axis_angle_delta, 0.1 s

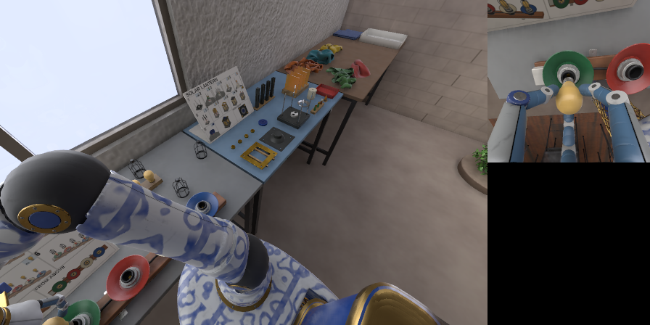R 356 375 984, 2 1 -100, -58 -81 -2, 37, tips 0 -25 146, 23 13 146, -23 14 146. Base. Camera -12 90 1601, 40 -51 -76, -78 -62 0

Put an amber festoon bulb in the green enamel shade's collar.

position: 0.3 0.0 -0.8; gripper: 2.2; thumb: 0.0 1.1 -0.4; index: -1.4 -0.7 -0.6; middle: 1.4 -0.8 -0.5
base: 0.0 0.0 0.0
